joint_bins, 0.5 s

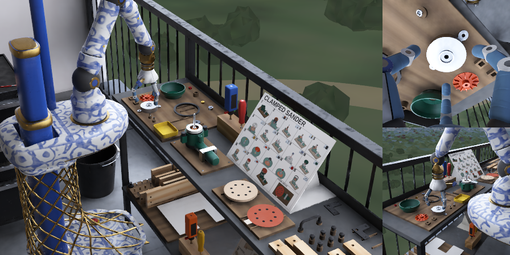R joints -18 23 4 129 -4 28 -74, 386 131 69, 0 0 -100, -16 99 0, 90, tips 0 -53 147, 46 27 147, -46 26 146. Torso joints 514. Base. Camera -596 -2048 1298, 42 76 -50, 88 -48 0

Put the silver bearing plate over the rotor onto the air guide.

126 146 126 128 125 110 131 164 128 128 128 128 128 128 128 128 128 128 128 128 128
